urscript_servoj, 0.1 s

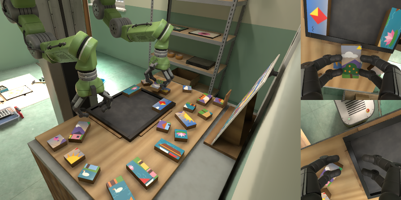R joints 1 -41 74 75 127 139 56, 395 -202 897, 0 0 -100, 33 94 1, 48, tips 18 -32 130, 18 32 131, -18 32 130, -18 -32 131. L joints -10 -29 83 50 48 -132 68, 456 133 908, -1 0 -100, -99 -17 1, 38, tips 18 27 130, 18 -27 130, -18 -27 130, -18 26 130. Torso joints 748. Base. Camera 883 -511 1323, -49 68 -55, 79 61 5
servoj([0.0182, -0.7157, 1.2971, 1.3105, 2.2217, 2.4208, 0.9699]) # right
rq_move(157) # right
set_thumb([0.018, -0.032, 0.130]) # right
set_index([0.018, 0.032, 0.131]) # right
set_middle([-0.018, 0.032, 0.130]) # right
set_ring([-0.018, -0.032, 0.131]) # right
servoj([-0.1707, -0.5012, 1.4559, 0.8663, 0.8451, -2.3090, 1.1868]) # left
rq_move(179) # left
set_thumb([0.018, 0.027, 0.130]) # left
set_index([0.018, -0.027, 0.130]) # left
set_middle([-0.018, -0.027, 0.130]) # left
set_ring([-0.018, 0.026, 0.130]) # left
set_torso([0.748])
set_base([0.000, 0.000, 0.0000])

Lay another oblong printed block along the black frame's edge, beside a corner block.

servoj([0.1664, -0.6533, 1.2565, 1.3039, 2.1892, 2.4529, 1.1827]) # right
set_thumb([0.018, -0.032, 0.131]) # right
set_index([0.018, 0.032, 0.130]) # right
set_ring([-0.018, -0.031, 0.131]) # right
servoj([-0.2244, -0.4685, 1.5000, 0.7628, 0.8074, -2.2515, 1.6292]) # left
rq_move(209) # left
set_thumb([0.018, 0.022, 0.129]) # left
set_index([0.018, -0.019, 0.128]) # left
set_middle([-0.018, -0.019, 0.128]) # left
set_ring([-0.018, 0.020, 0.128]) # left
set_torso([0.747])
